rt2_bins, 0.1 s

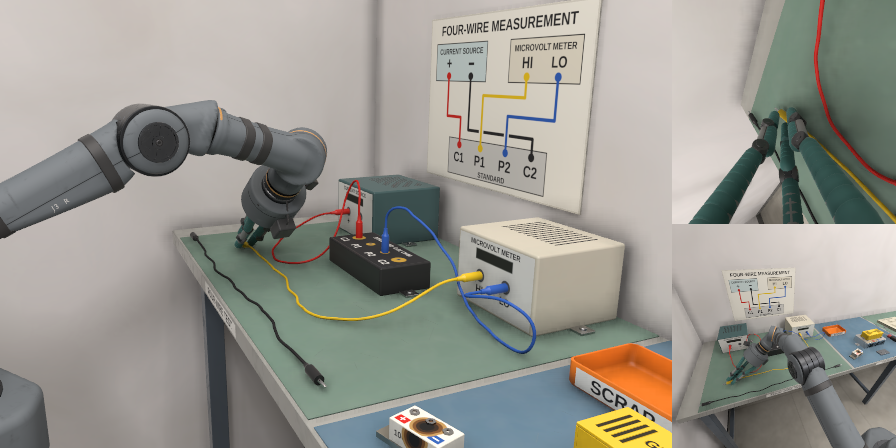R 699 119 20, 35 70 -63, 64 -66 -39, 15. Base. Camera -175 -633 333, 82 51 -24, 53 -85 0

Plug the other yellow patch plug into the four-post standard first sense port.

0 128 128 129 128 128 128 255 128 128 128
